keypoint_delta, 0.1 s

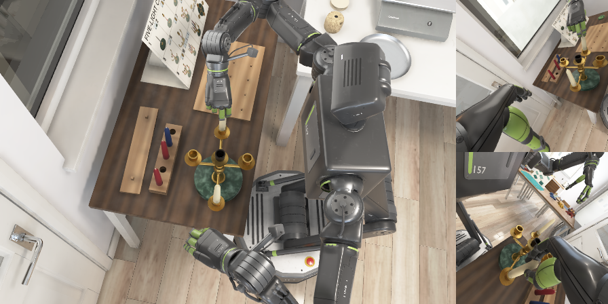R 42 1172 661, 1 100 -2, 10 -3 -100, 10, tips 15 34 124, 24 59 126, 6 58 124, -10 43 56, -22 42 51. L 22 1049 209, 0 100 0, 76 0 -65, 96, tips 15 12 123, 21 -106 124, 4 -106 125, -13 -107 122, -28 -104 102. Base. Camera 1448, 4 91 41, 100 -5 0

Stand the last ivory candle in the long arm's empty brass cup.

R500510500500499490498499509t502512496i498492497m500496498r500500500l500500500 L500500500 B500500500
